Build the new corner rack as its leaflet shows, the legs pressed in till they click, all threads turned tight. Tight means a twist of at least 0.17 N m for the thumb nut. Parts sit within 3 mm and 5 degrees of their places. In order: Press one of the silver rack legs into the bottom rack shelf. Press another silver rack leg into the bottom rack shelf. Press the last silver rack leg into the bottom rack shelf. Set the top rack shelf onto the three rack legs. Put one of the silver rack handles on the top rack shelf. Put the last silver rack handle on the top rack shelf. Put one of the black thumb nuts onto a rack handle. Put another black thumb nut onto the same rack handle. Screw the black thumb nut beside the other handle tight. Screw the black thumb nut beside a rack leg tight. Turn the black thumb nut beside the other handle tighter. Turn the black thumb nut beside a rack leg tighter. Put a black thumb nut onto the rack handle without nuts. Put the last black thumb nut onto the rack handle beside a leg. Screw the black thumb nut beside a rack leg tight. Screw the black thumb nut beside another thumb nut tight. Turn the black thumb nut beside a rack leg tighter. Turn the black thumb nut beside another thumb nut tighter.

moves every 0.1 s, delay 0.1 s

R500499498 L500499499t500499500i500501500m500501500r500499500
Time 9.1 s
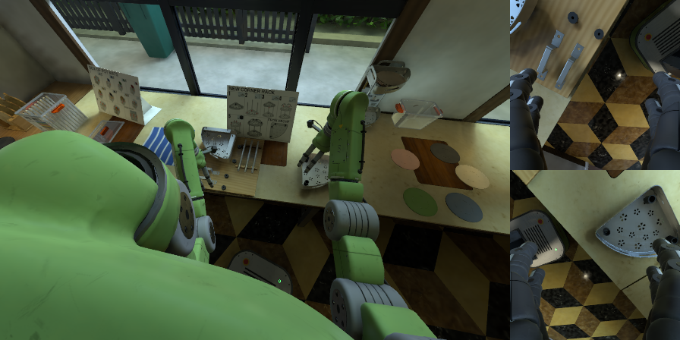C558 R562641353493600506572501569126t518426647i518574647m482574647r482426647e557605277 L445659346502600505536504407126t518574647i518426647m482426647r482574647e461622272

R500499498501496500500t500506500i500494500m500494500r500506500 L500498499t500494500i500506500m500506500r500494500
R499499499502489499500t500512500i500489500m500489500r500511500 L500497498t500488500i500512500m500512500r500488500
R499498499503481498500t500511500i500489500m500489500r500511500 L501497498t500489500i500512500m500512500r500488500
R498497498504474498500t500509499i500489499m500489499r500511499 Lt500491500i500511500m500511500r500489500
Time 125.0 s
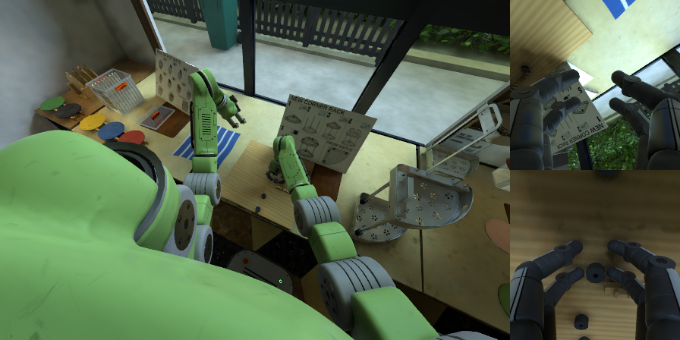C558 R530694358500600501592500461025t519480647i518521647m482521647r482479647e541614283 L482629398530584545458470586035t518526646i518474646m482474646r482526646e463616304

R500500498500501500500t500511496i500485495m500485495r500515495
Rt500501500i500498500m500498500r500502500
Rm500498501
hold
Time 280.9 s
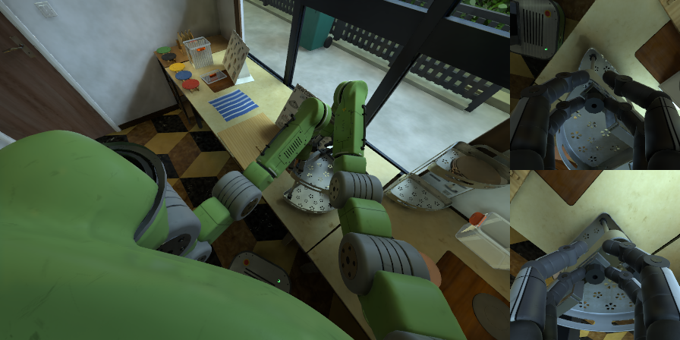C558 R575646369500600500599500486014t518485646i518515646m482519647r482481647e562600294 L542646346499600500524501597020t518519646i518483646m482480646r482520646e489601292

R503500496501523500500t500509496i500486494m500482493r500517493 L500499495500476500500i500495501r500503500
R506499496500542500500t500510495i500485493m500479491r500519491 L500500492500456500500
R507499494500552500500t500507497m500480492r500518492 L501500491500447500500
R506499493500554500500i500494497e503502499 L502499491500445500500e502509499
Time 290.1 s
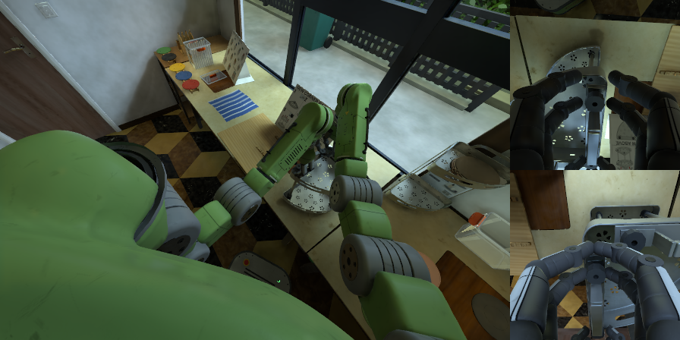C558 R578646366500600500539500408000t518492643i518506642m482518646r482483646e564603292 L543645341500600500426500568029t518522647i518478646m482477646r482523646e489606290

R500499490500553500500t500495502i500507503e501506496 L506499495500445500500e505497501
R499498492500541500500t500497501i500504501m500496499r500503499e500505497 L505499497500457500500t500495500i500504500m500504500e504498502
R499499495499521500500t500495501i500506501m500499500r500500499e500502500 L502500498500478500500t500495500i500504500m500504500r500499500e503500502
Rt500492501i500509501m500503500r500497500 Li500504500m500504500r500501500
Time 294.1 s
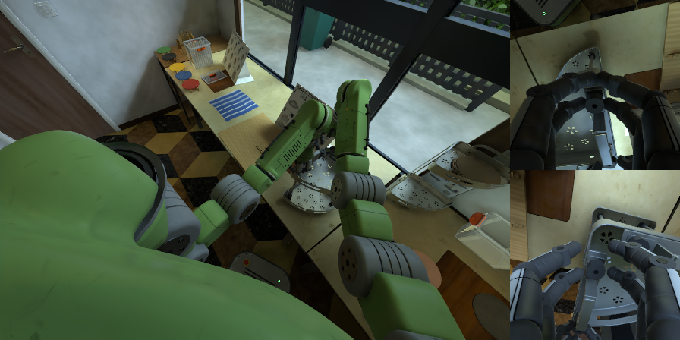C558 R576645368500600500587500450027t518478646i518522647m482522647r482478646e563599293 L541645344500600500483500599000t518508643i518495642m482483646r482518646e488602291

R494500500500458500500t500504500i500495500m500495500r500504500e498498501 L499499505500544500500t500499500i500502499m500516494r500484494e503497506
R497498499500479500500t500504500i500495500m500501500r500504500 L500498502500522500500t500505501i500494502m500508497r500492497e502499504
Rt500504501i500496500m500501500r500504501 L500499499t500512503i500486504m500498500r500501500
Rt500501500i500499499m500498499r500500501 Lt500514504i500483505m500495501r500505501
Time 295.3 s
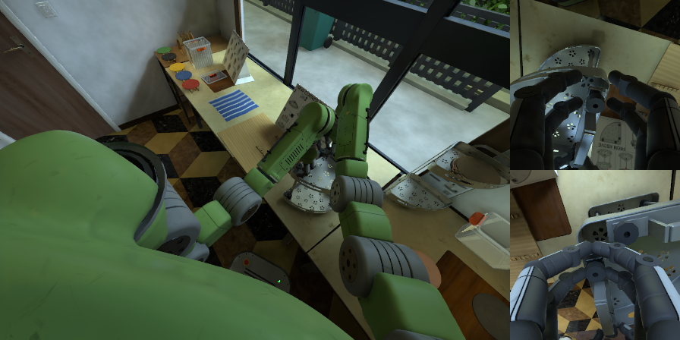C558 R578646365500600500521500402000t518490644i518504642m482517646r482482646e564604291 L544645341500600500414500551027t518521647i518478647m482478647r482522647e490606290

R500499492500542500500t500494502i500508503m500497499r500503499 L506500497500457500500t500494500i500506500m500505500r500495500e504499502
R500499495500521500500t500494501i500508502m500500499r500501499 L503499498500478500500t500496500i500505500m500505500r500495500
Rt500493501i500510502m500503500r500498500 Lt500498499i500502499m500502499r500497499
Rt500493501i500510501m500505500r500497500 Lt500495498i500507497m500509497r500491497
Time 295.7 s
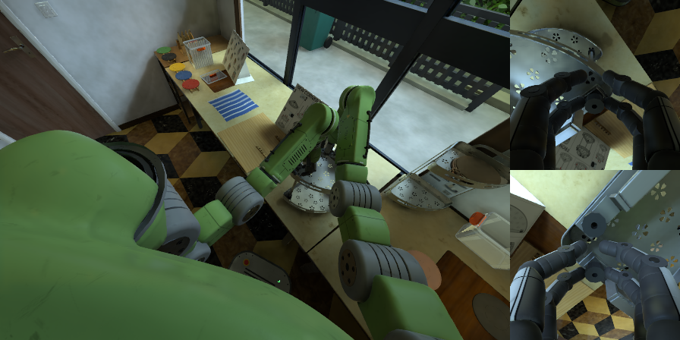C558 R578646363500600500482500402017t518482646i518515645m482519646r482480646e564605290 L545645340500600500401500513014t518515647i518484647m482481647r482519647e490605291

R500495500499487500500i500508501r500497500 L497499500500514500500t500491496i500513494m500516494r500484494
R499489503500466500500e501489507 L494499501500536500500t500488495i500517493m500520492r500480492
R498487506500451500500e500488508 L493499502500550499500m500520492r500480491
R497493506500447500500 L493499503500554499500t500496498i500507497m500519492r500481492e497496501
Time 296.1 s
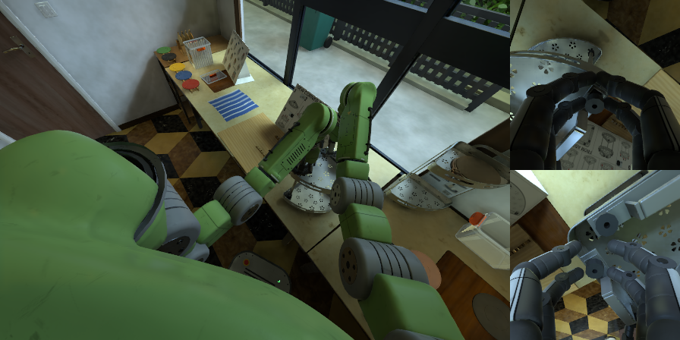C558 R578643365500600499525499403029t518478646i518522646m482523646r482477646e564602292 L543646341500600500417500555000t518507643i518495642m482483646r482518647e489603290

R495501505500447500500e500494503 L494499505500555500500t500502500i500498501m500509496r500490496e499499503
R494509504501446500500e497498503 L495499506501555500500t500506502i500492503m500504499r500496499e501500505
R494511503501447500500t500505500i500496500m500496500r500504500e499501500 L497499507501555500500e502497505
R493504502501447500500e499501500 L499499507500555500500t500502501i500497501m500507498r500493497e503496506
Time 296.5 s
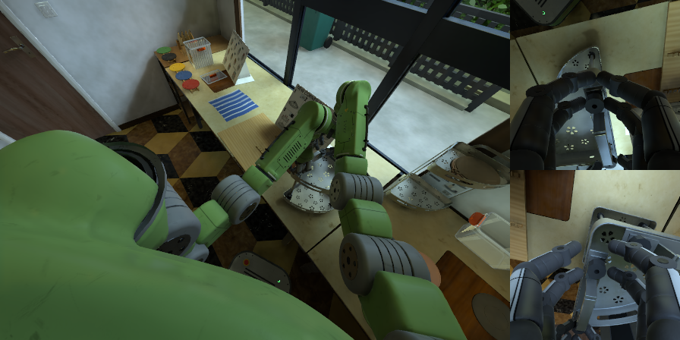C558 R576646368500600500587500450028t518478646i518522646m482522646r482478646e563601293 L541646344500600500484500599006t518511645i518490644m482482647r482518647e488603291

R494500501501458500500t500505500i500496500m500496500r500504500 L500499505500543500500i500499500m500506497r500493497e503497506
R497499499500479500500t500505500i500496500m500501500r500505500 L500499501500522500500t500504501i500496501m500502499r500498499
Ri500496500m500501500 Lt500509501i500490502m500497500r500503500
Ri500496500r500504500 L499499498501500500500t500510501i500489502m500496500r500504500
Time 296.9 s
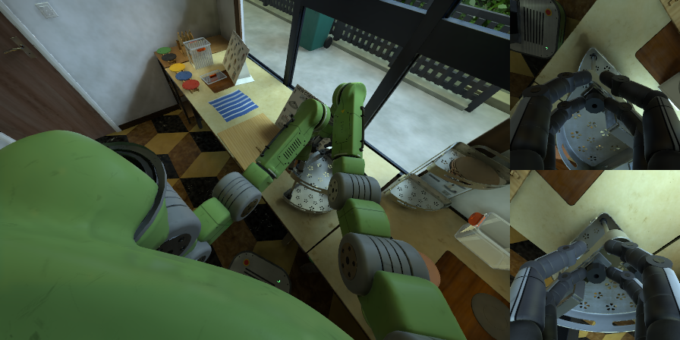C558 R574647368500600500599500487016t518485646i518517646m482521647r482482647e562601293 L541647346500600499524501597014t518515646i518486645m482481646r482519646e489602292

R501499498500513500500t500502499i500496499m500494499r500504499 L499499497501486500500t500507501m500496500r500504500
R505499496500534500500t500506497i500490496m500486496r500511496 L500499493500465500500
R507499495500549500500t500511495i500484493m500479493r500517492 L501499491500450500500
R507499493500553500500i500486493m500480492r500518492 L502500491500446500500
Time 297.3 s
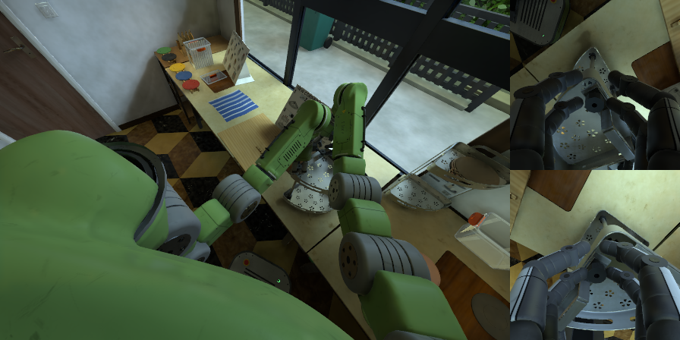C558 R576647368500600500584500447000t518491644i518508643m482519646r482484646e563602293 L542646344500600500479500598028t518522647i518478646m482478646r482523646e489605291

R505499492500553500500i500491496r500518492 L503500491500446500500e502505499
R504499491500553500500t500501499i500498499m500485494r500514494 L504499492500445500500e503499499
R502498491500553500500t500495502i500508503m500495499r500504499e502505499 L505499493500445500500t500495500i500505500m500504500r500495500e504499501
R500498490500553500500t500494502i500509503m500496499r500503499e501505496 L507499495500445500500e505499502
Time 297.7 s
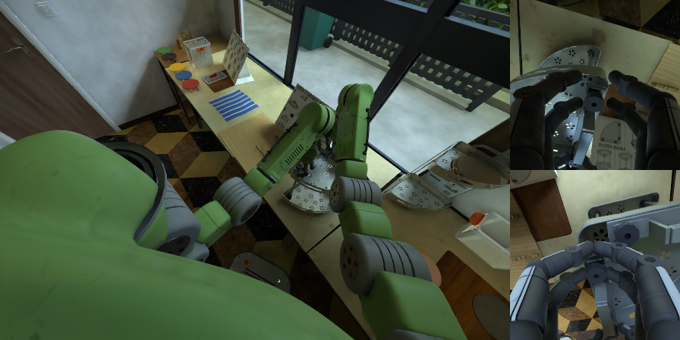C558 R578646365500600500521500402000t518492643i518506642m482519646r482483646e564604292 L543645341500600500414500551027t518522647i518478646m482478646r482522646e489606290

R499499492500542500500t500494502m500497499r500502499 L506499496500457500500t500495500m500504500e505498503
R500500495499521500500t500493501i500508502m500499499r500500499 L502500497500478500500t500497500i500503500m500504500r500496500
R500499498499506500500t500491502i500509502m500502500r500496500 L500499499t500497499i500504499m500504499r500495499
Rt500492501i500508501m500503500r500495500 Lt500493497i500511496m500511496r500488496
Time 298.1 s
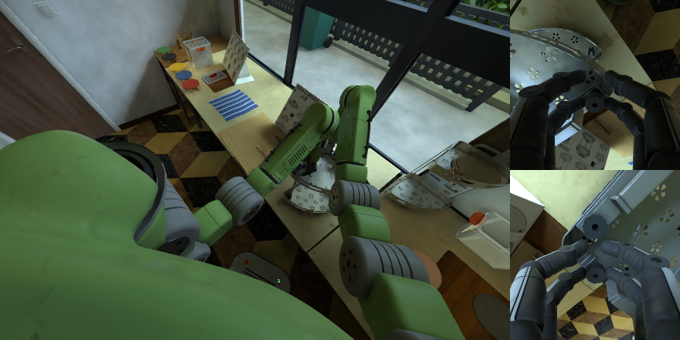C558 R578646363500600500482500402018t518483646i518517646m482520646r482481646e564606291 L545645340500600500401500513017t518516647i518483646m482481647r482519647e490605290

R499499498i500506501m500503500 Lt500489495i500517493m500517493r500482492
Lt500491496i500513494r500483493
Rt500499500m500501500 Lt500496498i500506497m500515494r500485494
Lt500508504i500489505m500502501r500499501
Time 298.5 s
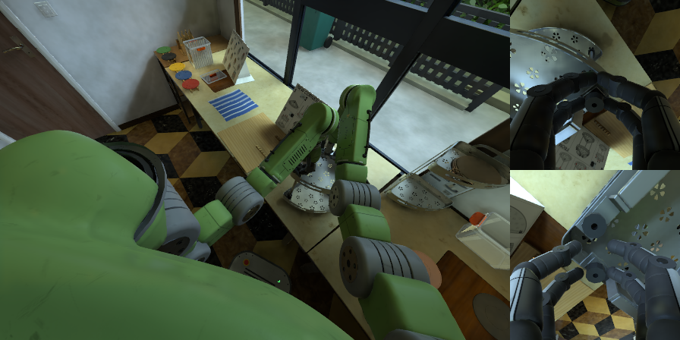C558 R578646363500600499482499402028t518478646i518522646m482523646r482477646e564606291 L545645340500600500401500513000t518508643i518495641m482482646r482517646e491605290

R499498499500496500500 L499499499500504500500t500506504i500491505m500499501r500501501
R499492501500478500500 L496499500500523500500t500503502i500497503m500504499r500495499
R499487504501458500500 L493500501500543500500t500494498i500509497m500512496r500487495
R498489506501448500500 L493500502500553500500t500489495i500517493m500519492r500480492
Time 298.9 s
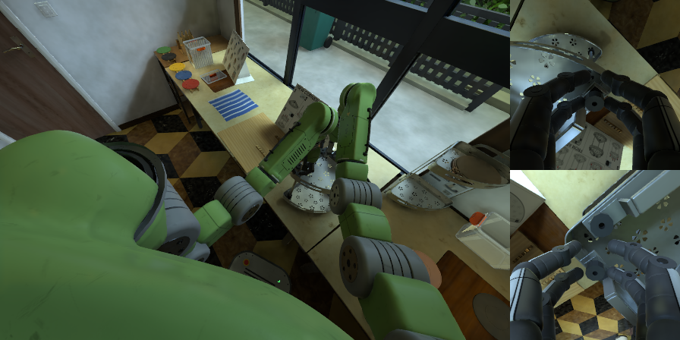C558 R578643364500600500514500401029t518478646i518522647m482523646r482477646e564603292 L544645341500600500411500545006t518512646i518490645m482482647r482517647e489604290

R497496506500447500500 L493500504500555500500
R495505505500447500500 L495499506500555500500t500506502i500491503m500504500r500497500e500497505
R493511504501446500500t500502500i500497500m500498500r500502500 L496499506500556500500m500505501e502500506
R493508503501447500500t500504500i500495500m500495500r500505500e498498500 L498499507500556500500r500496500e503499506
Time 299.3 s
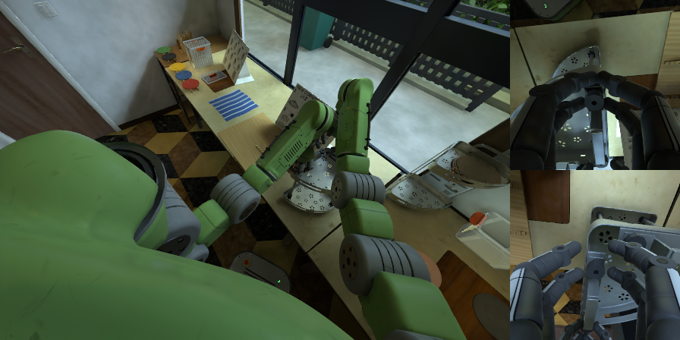C558 R576645367500600499581500442028t518478646i518522647m482523646r482477646e563600293 L542645344500600500473500596005t518512645i518491645m482482647r482518647e489602291

R493502501501451500500t500504500e497497502 L498500506500552500500t500506501i500491502m500503499r500499500e503498506
R495500499501468500500t500504500i500495500m500495500r500505500e499498501 L499500503500533500500t500509501i500490501m500497499r500504500e502499504
R498499499501488500500t500504500i500495500m500495500r500501500 L499500501501512500500m500496498r500505499
Rt500501500i500498500m500498500r500502500 Lt500505500i500494500m500496498
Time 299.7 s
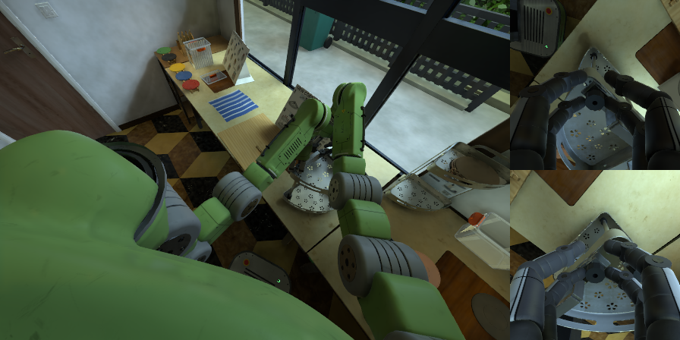C558 R574647368500600500599500486017t518483646i518516647m482519647r482481647e562600293 L542647346500600500523500597025t518521647i518480647m482480647r482520647e489602292

R500499498500505500500t500504498i500493497m500492497r500509497 L499500498500495500500m500497499
R503499497500523500500t500508496i500488494m500485493r500516494 L500499495500476500500r500501500
R506499496500542500500t500511495i500483492m500480491r500520491 L500499492500456500500m500499501
R506499494500552500500i500488495r500519492 L501499490500447500500
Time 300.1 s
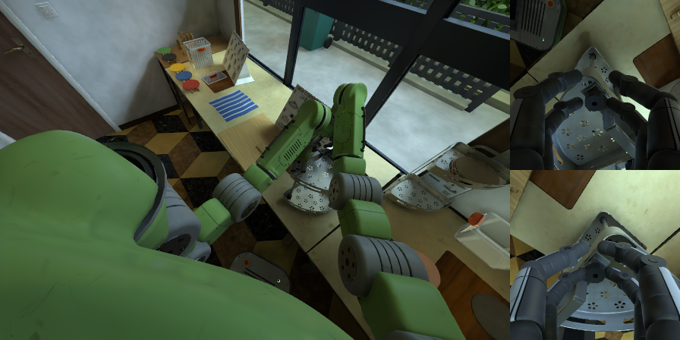C558 R576647368500600500589500455000t518491643i518505642m482517646r482483646e563601293 L542647344500600500489500599029t518523647i518478647m482477646r482523647e489605291

R506499493500554500500 L502499490500445500500e502506499
R505499491500553500500t500497502i500504502m500490497r500510497e503505500 L503500491500445500500e502503499
R503498491500553500500t500493503i500510504m500496499r500503499e502506496 L505500492499445500500t500497500i500503500m500503500r500497500e503500500
R501498491500553500500e501507496 L506499495500445500500t500495500i500505500m500505500r500495500e504498501
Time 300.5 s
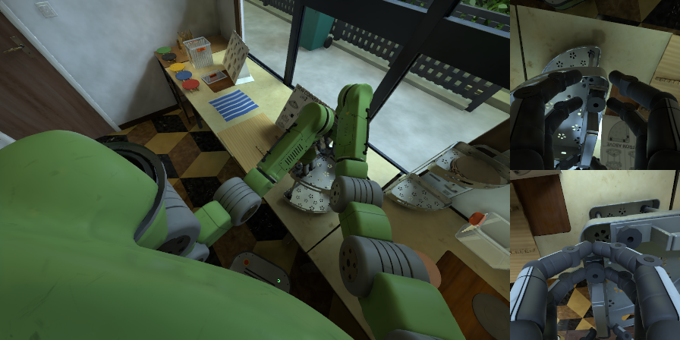C558 R578646365500600500530500405002t518489644i518507643m482518646r482482646e564604291 L543646341500600500420500559028t518522646i518478647m482477647r482522647e489606290

R500499491500550500500t500498501i500504502m500493498r500507498e501504500 L506499496500449500500m500506500r500495500e505500502
R500499494500532500500t500498500i500503500m500496498r500505498e500503498 L504499497500468500500t500495500i500505500m500506500r500495500e504500502
R500499496500512500500t500495501i500506501m500501500r500500499e501501500 L502499498500488499500t500498500i500502500m500502500r500498500
Rt500492501i500510502m500504500r500496500e501499502 Lt500497499i500505498m500506498r500493498
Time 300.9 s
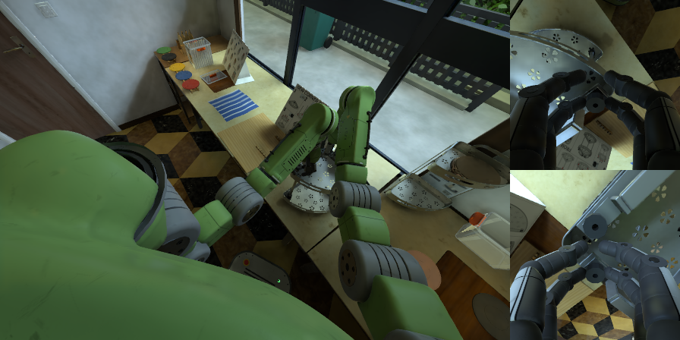C558 R578646363500600501481501402013t518484645i518513645m482518646r482481646e564606290 L545646340500600500401500514017t518516646i518483647m482482647r482520647e490606290

R499498499499495500500m500504500r500496500 L499500499500505500500t500494497i500511496m500512495r500486495
R499492502500476500500i500506501m500504500r500496501 L496500500500524500500t500489495i500517492m500519491r500479491
R499487505500457500500m500502500r500498500 L493499501500544500500i500515493m500519491r500479491
R498490506500449500500 L492499503500553500500i500509496m500518492
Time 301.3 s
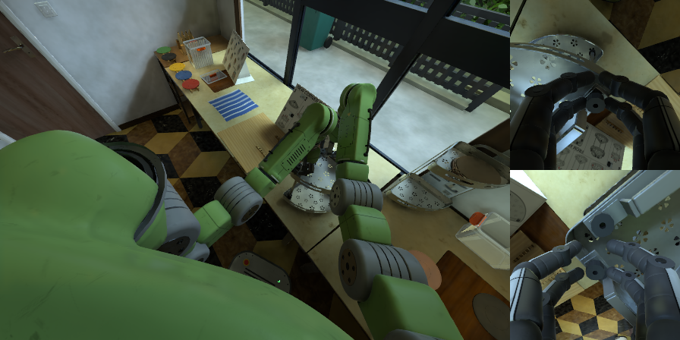C558 R578643365500600500515500401028t518478646i518522647m482523646r482477647e564602291 L544646341500600500411501546000t518508643i518496641m482484646r482518647e489604290

R496497506500447500500 L493499504500555500500t500499500i500501500m500514494r500484494e498495502
R495505505501447500500e498496503 L495499506500555500500t500506503i500491504m500504499r500494498e500497504
R494510504501447500500t500502500i500497500m500498500r500502500e498501502 L497499507501555500500t500507503i500490504m500503499r500495499e502497505
R493509502500447500500t500504500i500495500m500495500r500504500e497500502 L498499507501555500500t500504501i500495502m500507498r500492497e502497506
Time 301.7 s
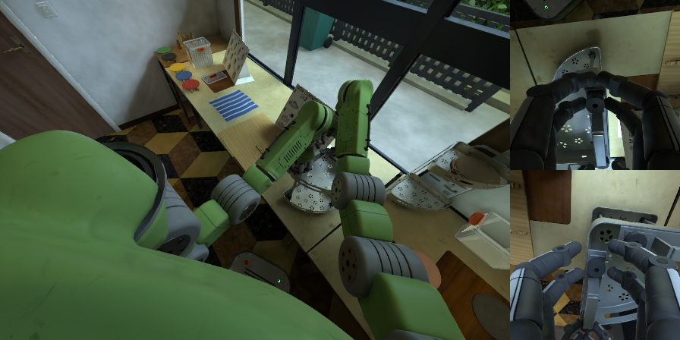C558 R576645367500600500581500442028t518478646i518522647m482523646r482477646e563599293 L542646344500600499474501596006t518513645i518490644m482483646r482519647e489602291

R494502502501451500500t500504500i500495500 L499499506500551500500t500498499i500502499m500511496r500488496e503499506
R496499500501468500500t500504500i500495500m500501500r500504500 L500499503500533500500t500499499i500501499m500507497r500492497
Rt500504500i500495500m500501500r500504500 Lt500505501i500494501m500500499r500499499
Rt500504501r500504501 Lt500510502i500488503m500495500r500504500
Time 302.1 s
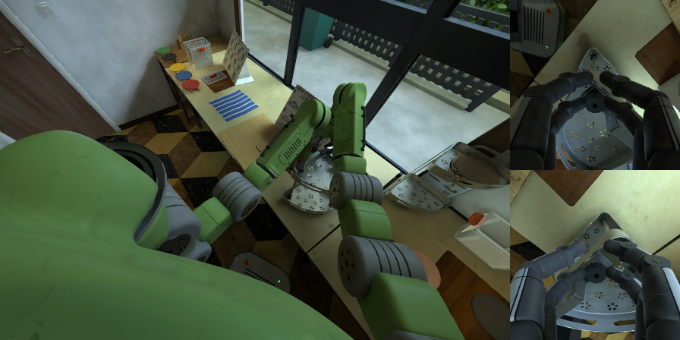C558 R574647368500600500599500486017t518483646i518516647m482522647r482482646e562599293 L542647346500600499523501597008t518513645i518489644m482482646r482519647e489602292

R500499498500505500500t500503500i500498500r500504500 L499499498500496500500t500509502i500488503m500495501r500504500
R503499497500523500500t500502499i500495498m500494498r500504498 L499499495500477500500m500495501r500504500
R507499496500542500500t500506496i500489495m500486495r500510495 L500499492500456500500m500498500r500502500
R507499494500551500500t500510495i500483492m500480492r500517492 L501500491500446500500i500499500
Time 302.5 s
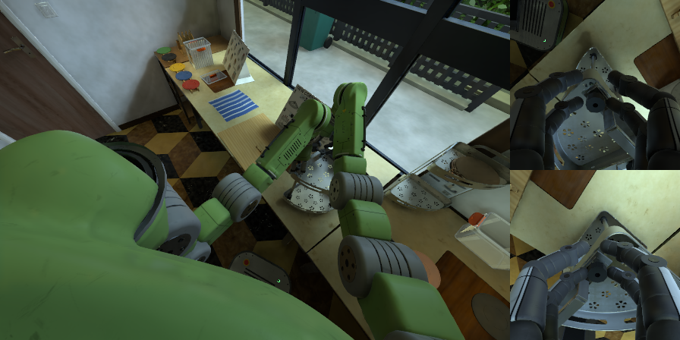C558 R576647368500600500589500455007t518487645i518510645m482520646r482484646e563600293 L542646344500600499489501599028t518522647i518478647m482477647r482523647e489605292

R506499493500553500500i500485493m500480492r500518492 L503500491500445500500e502506499
R505499492500554500500i500491496m500481493e502505500 L504500491500445500500r500499500e502502499
R504498491500554500500t500499501i500501501m500491498r500509497e502507496 L505499492500445500500t500497500i500503500m500502500r500497500e504501500
R502498490500553500500t500495502i500507503m500497499r500503499e501504499 L506499494500445500500t500495500i500505500m500504500r500495500e505500501
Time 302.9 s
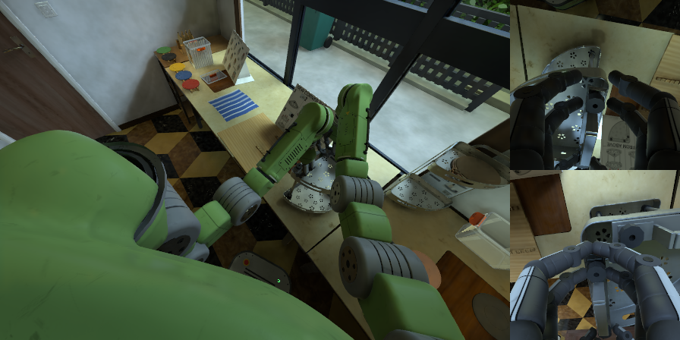C558 R578646365500600500529500404000t518491644i518504642m482519646r482484646e564603291 L543646341500600500419501559028t518522647i518478647m482478646r482522647e489606290

R501499490500549500500t500495502i500507503m500497499 L507499496500449500500t500495500i500505500r500495500e505498502
R500499493500531500500t500494501i500508502m500498499r500501499 L505499497500468500500t500496500i500504500m500504500r500495500e504497502
R500500496499512500500t500493501i500511502m500501500r500498500 L501499498500488500500t500499499i500502499m500502499r500498499
R499499498t500491502i500512502m500503501r500495501 L500499499t500495498i500508497m500508497r500492497
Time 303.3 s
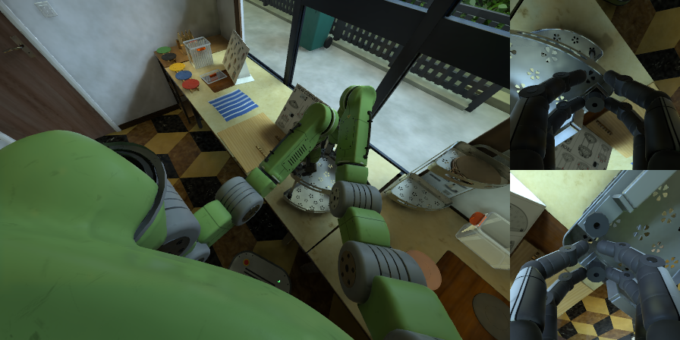C558 R578646363500600500482500402012t518484646i518513645m482520646r482482646e564605290 L545645340500600500401500514018t518516646i518483647m482481647r482519647e490605290

Rt500493501i500510501 Lt500491496i500514494m500515494r500485494
Lt500488495i500517493m500519493r500481492
Rm500501500 Li500512495r500481492
R500499498r500499500 Lt500496499i500505498m500517494r500482493
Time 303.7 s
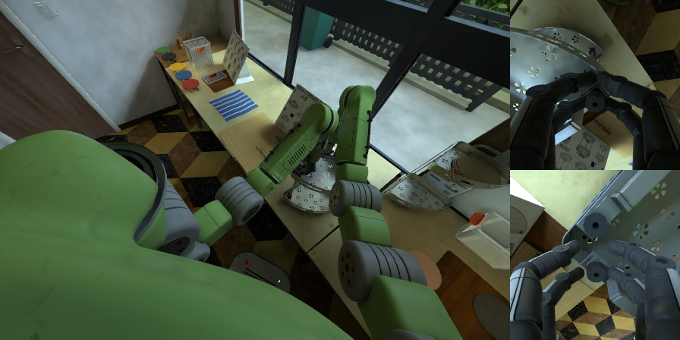C558 R578646363500600500482500402029t518477647i518522646m482522647r482478647e564605290 L545646340500600500401500514000t518508643i518496641m482483645r482518646e490605290

Lt500508504i500488505m500501501r500498501
L499498498
L499498498m500502501r500497501
Lr500495500
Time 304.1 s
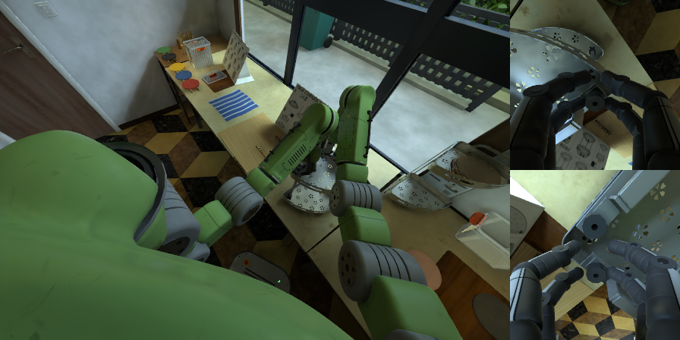C558 R578646363500600500482500402029t518477647i518523646m482522647r482477647e564605290 L545645340500600500401500514014t518515646i518485646m482481647r482519648e490605290

Li500499501m500504500r500495499
Lm500505499r500495498
Lr500494498
R499495500500488500500 L498500499500512500500t500499499i500502499m500506498r500493498
R499489503500467500500 L495500500500534500500t500494498i500508497m500512496r500488496
R498488506501452500500e500487506 L493500502500549500500t500490496i500515494m500518493r500481493
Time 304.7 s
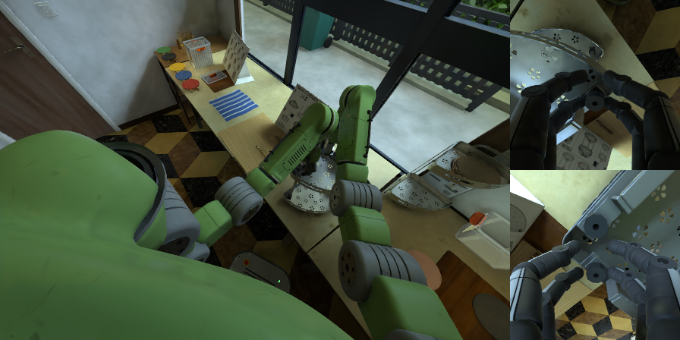C558 R578645364500600500495500400029t518477647i518523646m482522647r482477647e564602291 L545645340500600500404500527014t518515646i518485646m482482648r482518648e489604290

R497493506501447500500e500490507 L493499503500554500500t500487495i500518492m500523490r500476489e498493502
R495501505500446500500e499493505 L494499504500555500500t500492496i500512494r500477490e500498504
R494509504500446500500 L496499505500555500500t500506503i500491504m500504499r500496499e502501505
R494510503501447500500t500505500i500496500m500495500r500506500e499500501 L497499506500555500500t500507503e502497506
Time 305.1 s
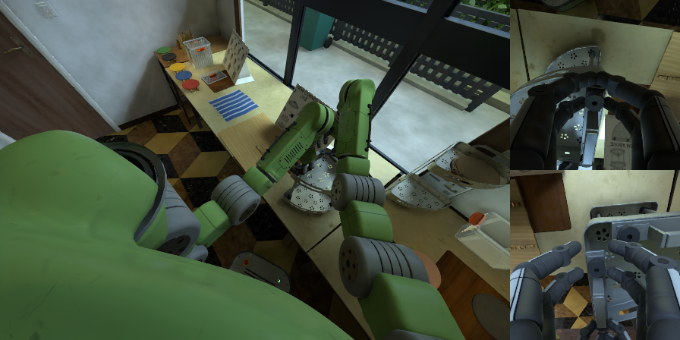C558 R577644367500600500568500427029t518477647i518523646m482522647r482477647e563600293 L542646342500600499453501588000t518507643i518495642m482483647r482517647e489603291

R493505502501447500500e498498501 L499499506501555500500m500505499r500495499e503497506
R494500500501458500500t500505500i500496500m500495500r500506500 L499499505501543500500t500509501i500490501m500500498r500500498
R497499499501479500500t500505500i500496500m500499500r500505500 L499499502500522500500t500509500i500490500m500497498r500503498
Ri500496500m500500499r500501499 Li500492500m500496498r500504498
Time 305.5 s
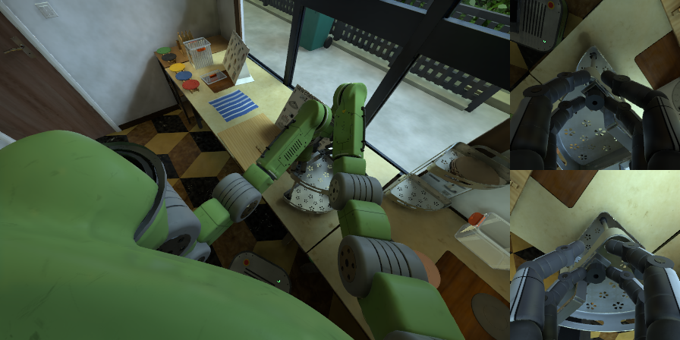C558 R574647368500600500599500485020t518483647i518519646m482520647r482481647e562600293 L542647345500600499520501598017t518517646i518484646m482481647r482519647e489602292

Ri500496500 L500499499t500504500m500496499r500504499
R502499497500513500500t500502499i500497499m500493498r500507498 L500500497501486500500m500497500r500502500
R505499496500534500500t500506497i500491496m500486496r500515495 L499500493501465500500m500499501r500501501
R506499495500548500500t500511495i500485493m500479492r500521492 L500500491500450500500
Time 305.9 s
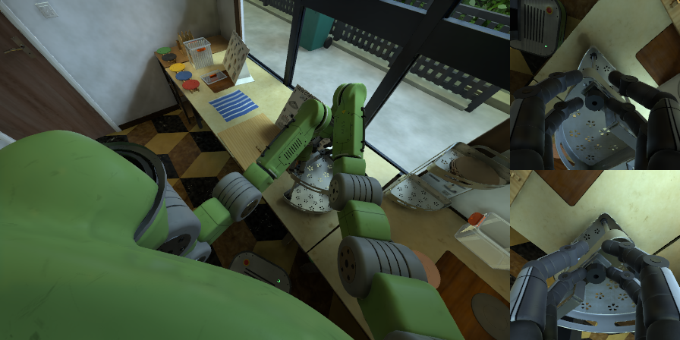C558 R575647368500600500596500473012t518486646i518515646m482519646r482482647e562601293 L542647345500600500507500600028t518522646i518478646m482477646r482522646e489604291

R506499494500553500500t500510495i500485493m500478491r500522490 L501500490500446500500
R506499492500554500500t500506497i500491496r500521491 L503500491500445500500e503506500
R504498491500553500500t500501499i500498499m500483493r500517493 L504500492499445500500e503500500
R502499491500553500500t500494502i500507503m500493498r500507498e500505500 L505500494499445500500t500496500i500504500m500505500r500495500e504500501
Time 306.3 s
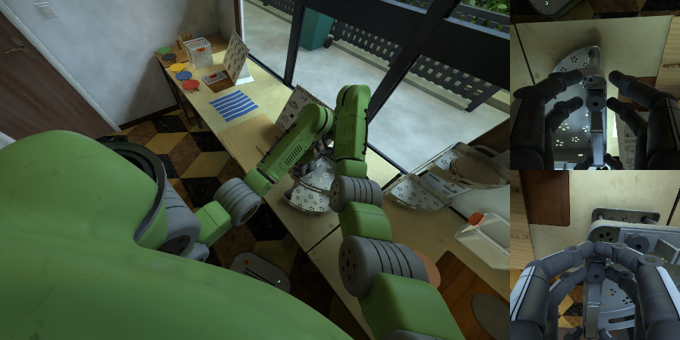C558 R578646366500600501548501412000t518493643i518505642m482518646r482484647e563604291 L543646341500600500433500574028t518523646i518478646m482477647r482523647e489606290

R501499491500553500500t500494503i500508504m500494499r500506499e501504497 L507499495500445500500e505498501
R500498492500541500500t500494502i500508503m500495498r500505498e501504497 L506500496500457500500t500496500m500505500r500495500e504499501
R499499494499521500500t500494502i500508502m500498499r500501499e501502499 L502500497500479500500t500496500i500504500m500505500r500499500e503500502
Rt500491501i500509501m500502499r500497499e501499501 Lt500496500i500504500
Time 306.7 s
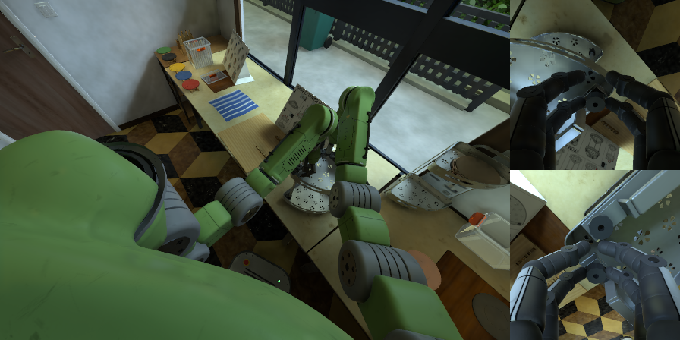C558 R578646363500600501484501401010t518487645i518513645m482519647r482482647e563606290 L545646340500600500401500514021t518518646i518482646m482482647r482520647e490606290

R499499499500500500500t500492501i500509501m500503500r500495499 Lt500498500i500501500m500501499r500498499
R500495501500487500500i500506501m500503500 L498500499500513500500t500498499i500504499m500506498r500492498
R499489504500466500500r500497500 L494499500500535500500t500494497i500510496m500513495r500485495
R498487506500451500500t500499500m500501500 L492499502500550500500t500489495i500517493m500520492r500478491
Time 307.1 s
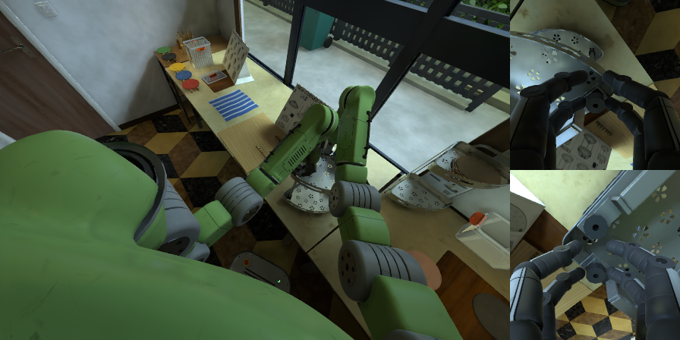C558 R578645364500600500496500400027t518478646i518522646m482522646r482478646e564603291 L545646340500600499404500527014t518515646i518485646m482483646r482520647e489604290

R497493505500447500500 L493499504500555500500e497495502
R496501505500447500500e499492503 L494499505500555500500i500508496m500520492e499498503
R495509505501447500500e498498503 L495499506500555500500t500499500i500501500m500516494r500483494e500499504
R493511503501447500500t500504500i500495500m500495500r500504500e498501503 L497499507500555500500t500506502i500491503m500505498r500494498e501499505
